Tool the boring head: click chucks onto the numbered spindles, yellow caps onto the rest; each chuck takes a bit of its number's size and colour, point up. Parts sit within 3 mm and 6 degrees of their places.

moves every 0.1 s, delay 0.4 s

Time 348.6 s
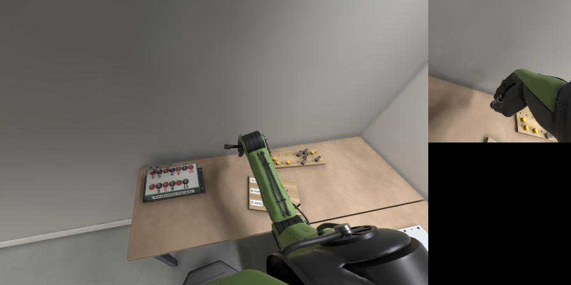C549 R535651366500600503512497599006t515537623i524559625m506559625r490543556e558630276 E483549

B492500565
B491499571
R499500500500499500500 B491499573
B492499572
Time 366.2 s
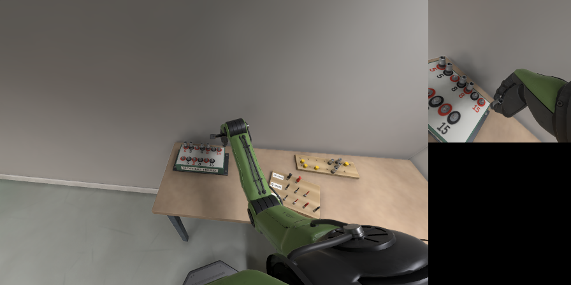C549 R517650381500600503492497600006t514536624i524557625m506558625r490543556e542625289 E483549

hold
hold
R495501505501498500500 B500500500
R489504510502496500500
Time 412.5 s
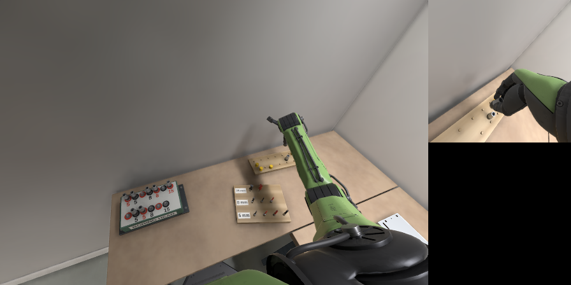C549 R588650380503600503576496565006t515537624i524558625m506559626r490542557e580615289 E483549

R484501494499494500500
R493501498
hold
R499500500
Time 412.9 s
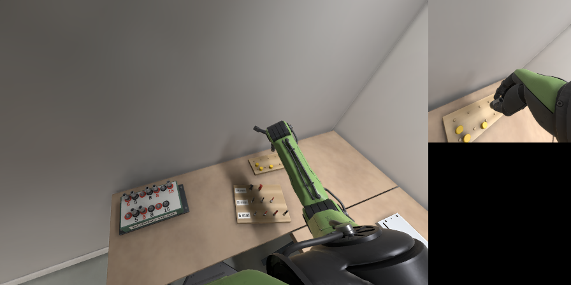C549 R573650372502600503562496578006t515537624i524558625m505558625r490542556e578620282 E483549

hold
hold
B499500501
B493500508
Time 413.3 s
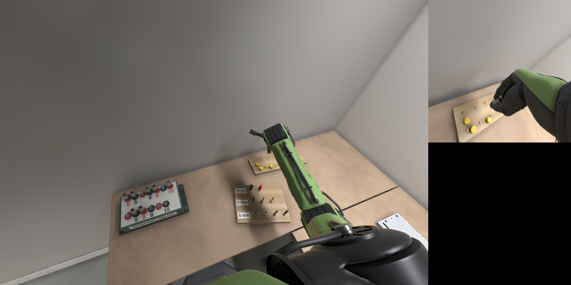C549 R570651371502600502559497580006t515537624i524558625m505558625r490542556e578621281 E483549

B482500520
B469499535
R499497497 B457498548
B448497558
B441497565
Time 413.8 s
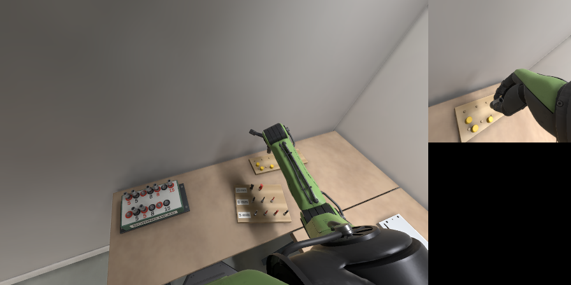C549 R570651370502600502559497580006t515537624i524558625m505558625r490542556e578621280 E483549

R500500500 B438496569
R500500500 B437496572
B439496569
R500500500500500500500 B443497563
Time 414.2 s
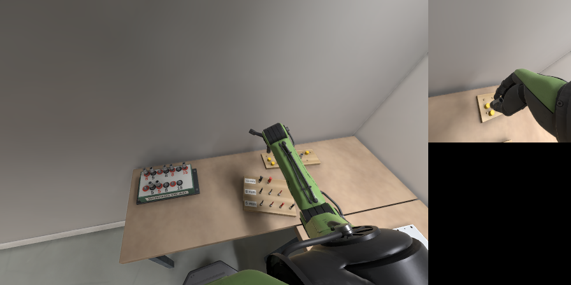C549 R570650371502600502559497580006t515537624i524558625m505558625r490542556e578621283 E483549

B451497554
Rt500516495m500490495r500501500 B462498544
B474499529
R500502503500500500500 B487499514
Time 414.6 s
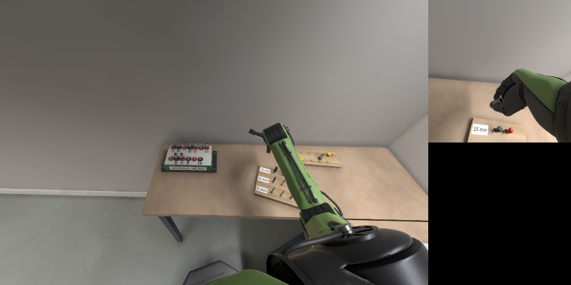C549 R569650371502600502559497580006t515537624i524558625m505558625r490542556e578621283 E483549

R501502502 B497499509
B504499517
R498500502 B507500534
B510500550
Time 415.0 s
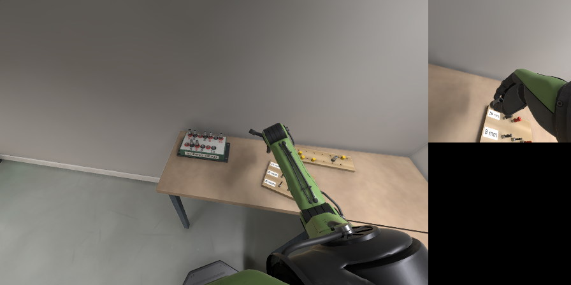C549 R569650372502600502559497580006t515537625i524558625m506558625r490543556e577621282 E483549

B512500562
B513500569
R499500500 B514500574
B514500573
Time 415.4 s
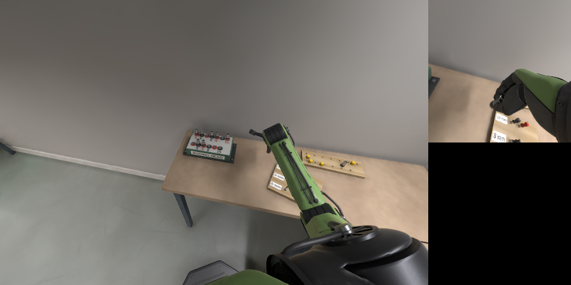C549 R569650371502600502559497580006t515537625i524558625m506558625r490543556e577621282 E483549

B514500569
B512500561
B510500549
R501499499 B507500535
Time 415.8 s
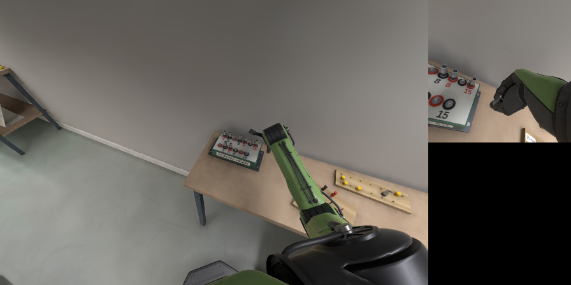C549 R569651371502600502559497581006t515537625i524558625m506558625r490543556e579621279 E483549

B504500517
hold
R501500498
R501500499t501516494i498493498m500489494
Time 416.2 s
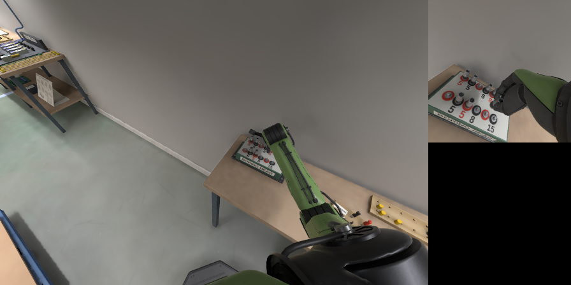C549 R570650371502600502559497580006t515537625i524558625m506558625r490543556e578621281 E483549

hold
hold
hold
hold
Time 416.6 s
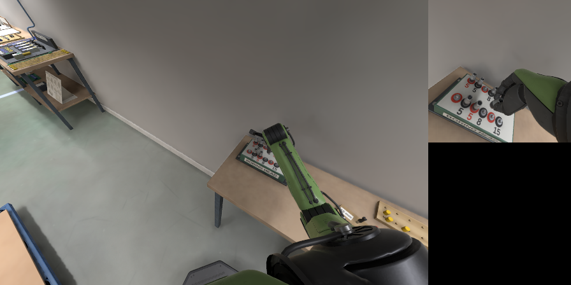C549 R570651371502600502559497580006t515537625i524558625m506558625r490543556e577621281 E483549

R498504498500495499500
R495510497499490497500
R495517498499487495500
R497520499499486495500
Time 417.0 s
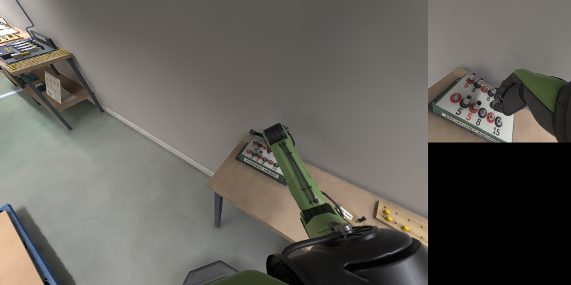C549 R570651371502600502559497580006t515537625i523558625m506558625r490543556e577621281 E483549

R498519500499489496500
R499516500500494499500
R499512500500497500500
R500510499500498500500
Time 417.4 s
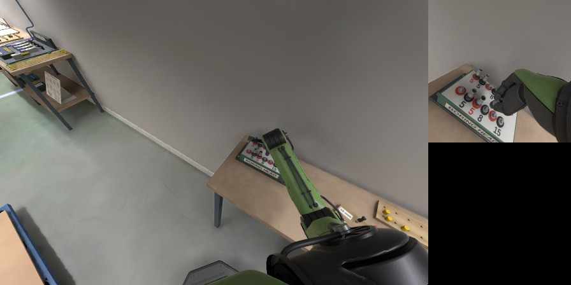C549 R568658370509600502542495591006t515537625i523558625m506558625r490543556e577623278 E483549

R500506499
hold
R500500500
hold
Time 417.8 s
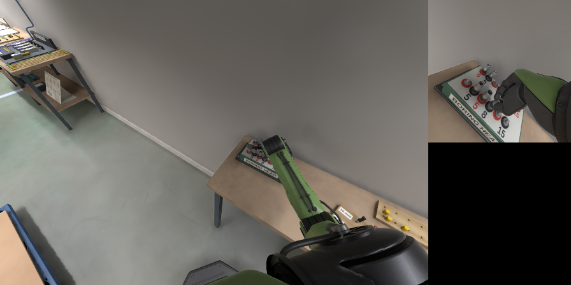C549 R568663370509600502538495592006t515537625i523558625m506558625r490543556e577624276 E483549

R500501500
R500506499500499500500
R500512497500498500500
R500517496499498500500
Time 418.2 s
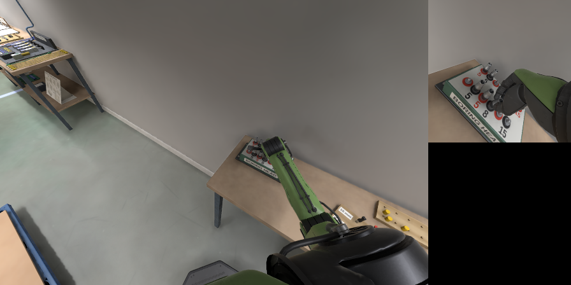C549 R568663370509600502538495592006t515537625i523558625m506558625r490543556e577624276 E483549

R501522495499498500500t502517494i499492497m500491497
R502522495
hold
R502521497496500500500
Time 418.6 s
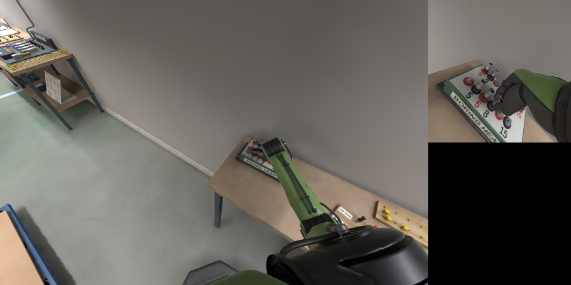C549 R568664372509599504535493593006t515538624i523558625m506559624r490543556e577624276 E483549

hold
hold
R503523499t502519492i498489496m499488495
R503524501t504528487i497484494m499484493
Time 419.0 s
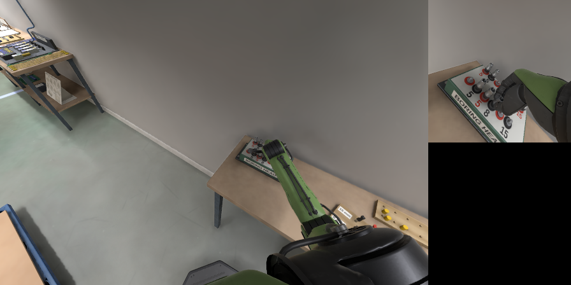C549 R568664372509599506534491594006t515539624i524559625m506560625r490543556e578624276 E483549

R503524501t504529486m499484493
hold
Rt505529486
hold
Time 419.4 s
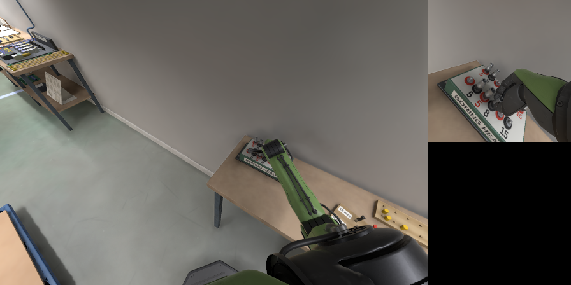C549 R568665373510599506534491594005t514539624i524558625m505559625r490543556e577624277 E483549

R504522501
R505516503497502501500
R505508505497503501500
R505500507497504500500
R504494508498503500500
R503493507500502500500
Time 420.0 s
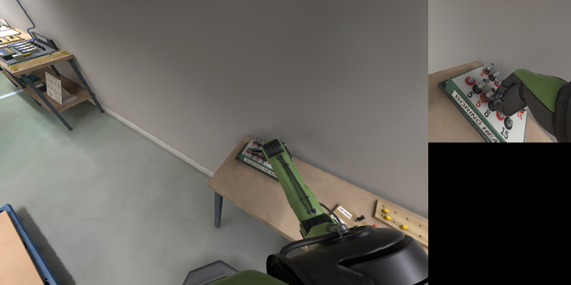C549 R568665373509599505534492594004t514539623i524557625m504559625r490543556e577624278 E483549

Rt504533484i497489495m501489494
hold
hold
R501493502
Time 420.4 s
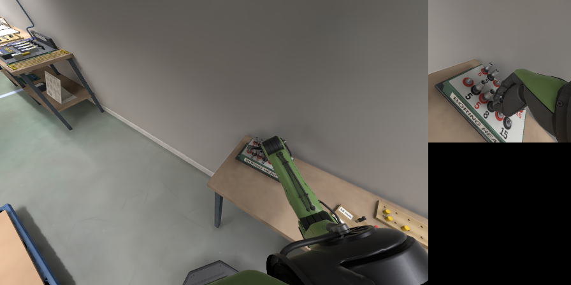C549 R569664371509600501539496592005t515535625i524555624m504555624r490543556e576624277 E483549

R500492499
R501492499501501500500
hold
hold
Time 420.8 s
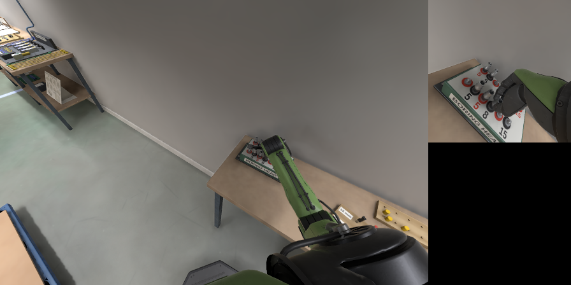C549 R569664371509600501539496592005t515535625i524556624m506555625r490543556e576624277 E483549

Rt502525490i498489496m499490495
Rt500508497i499496498m500496498
Rt500499500i500501500m500501500
Rt500498500i499502500m500502500
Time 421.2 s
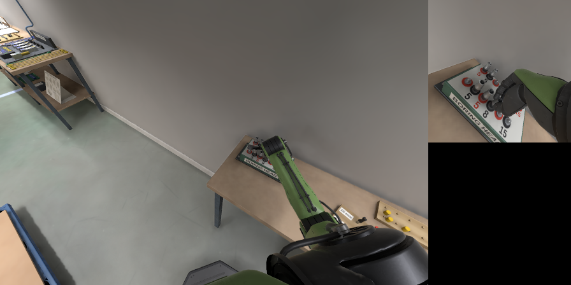C549 R569663370509600501540496592005t516537624i524557625m506557625r490543556e577624275 E483549

Rt500497500i499503500m500504500
Rt500497500i499503500m500505500
Rt500495500i499504500m500505500r500498504
R499500501t500497500r500499505
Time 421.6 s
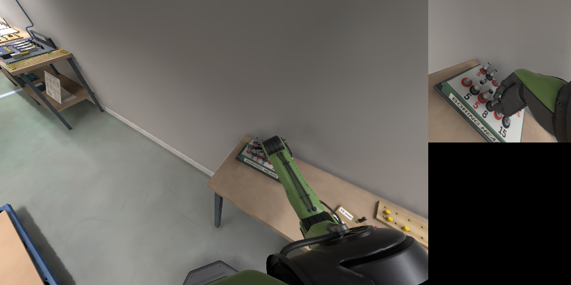C549 R569662370509600501540495592009t516534625i525560625m506558625r490543556e577623276 E483549

Ri500501500r500499505
Rr500499506
R499498499t499500500
R499491500500501500500r500499504
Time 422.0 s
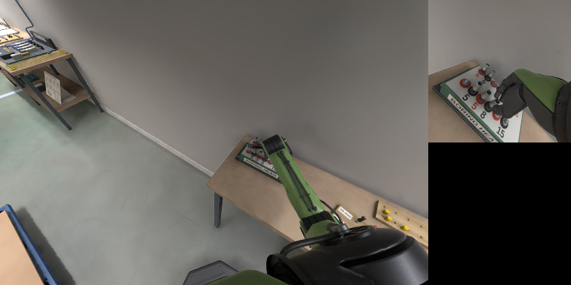C549 R569662371509600502540495592019t516530625i524564626m506563625r490542559e577623277 E483549

R501484502500503500500
R501480511501504501500
R500482521501504502500
R500489535500504503500
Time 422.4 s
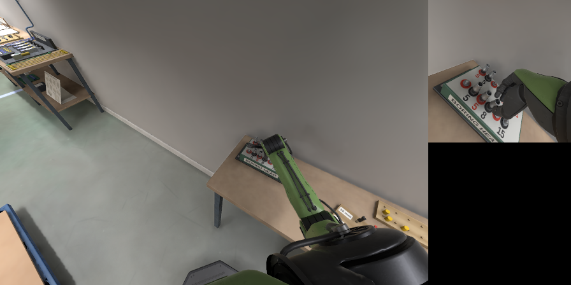C549 R568660371509600501540495591019t515530624i524564625m506564625r490541565e577623277 E483549

R500496544500504505500
R500499539501503504500
R501500526501502503500
R501500511
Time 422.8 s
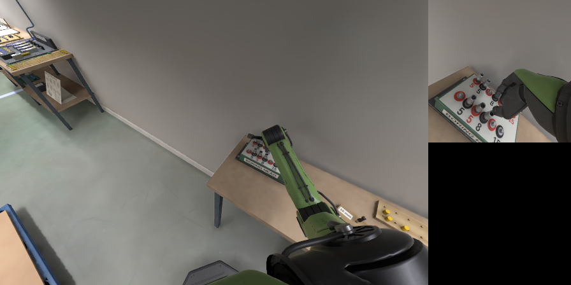C549 R568653382506600502547496588019t515530624i524564625m506564625r490540566e573620286 E483549

hold
hold
R500500500
hold
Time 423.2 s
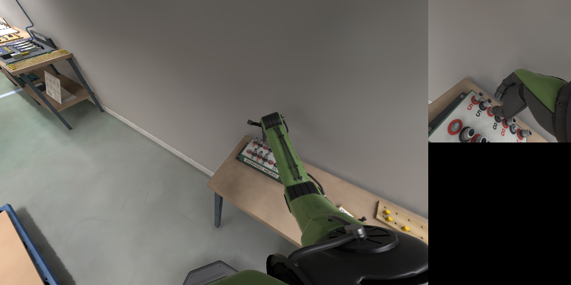C549 R568653392502600502549498587019t515530624i524564625m506564625r490540566e568615296 E483549

B499500493
B496500481
R501499499 B493500466
R502499498 B490500453
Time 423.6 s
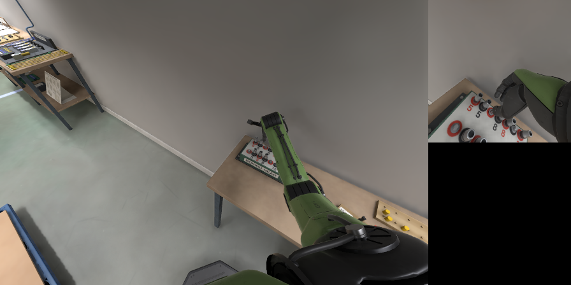C549 R568653392502600502549497587019t515530624i524564625m506564625r490540566e568615296 E483549

B488501442
R501500499 B487501433
B486501428
B485501425
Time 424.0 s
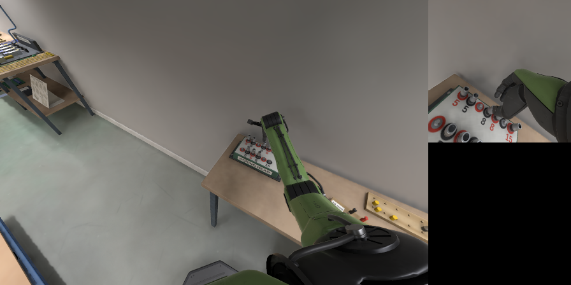C549 R569653391502600502549497587019t515530624i524564625m506564625r490540566e568615296 E483549

B484501423
B485501425
B486501430
B487501437
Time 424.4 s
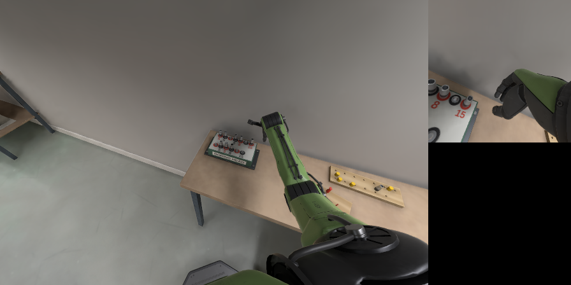C549 R569653391502600502549497587019t515530624i524564625m506564625r490540566e568615296 E483549

B489501446
B492501459
R499500500 B494500472
B497500486
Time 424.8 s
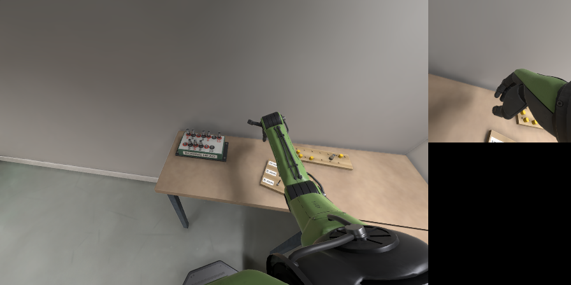C549 R569653392502600502549497587019t515530624i524564625m506564625r490540566e568615296 E483549

R498500501 B503500492
B514500485
B528500469
R501502502 B541499453
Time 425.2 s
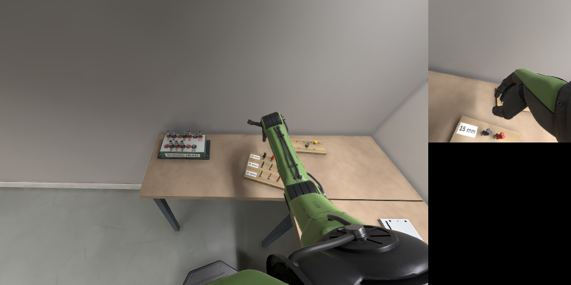C549 R568653392502600503549497587019t515530624i524564625m506564625r490540566e567616296 E483549

R501503503 B551498441
R501502502 B558497432
B562496429
R501500500 B561496429
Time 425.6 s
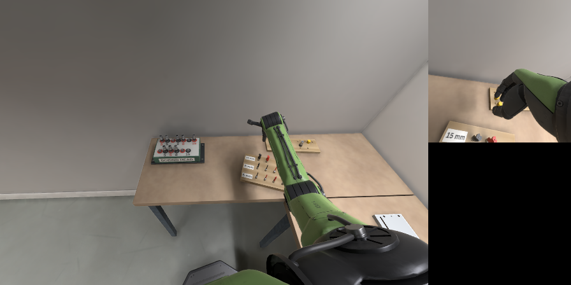C549 R569653392502600503549497587019t515530624i524564625m506564625r490540566e568616297 E483549

B557497435
B550497443
B540498453
B527499468
